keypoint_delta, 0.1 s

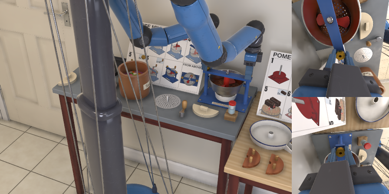R 435 924 1522, 0 100 0, -34 0 -94, 29. L 261 923 1606, -1 100 0, -78 -1 -63, 29. Base. Camera 1087, -2 56 83, 100 3 0

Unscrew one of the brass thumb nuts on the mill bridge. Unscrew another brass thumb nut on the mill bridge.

R500500500489499474512499527 L500500500524501517477500484 B500500500
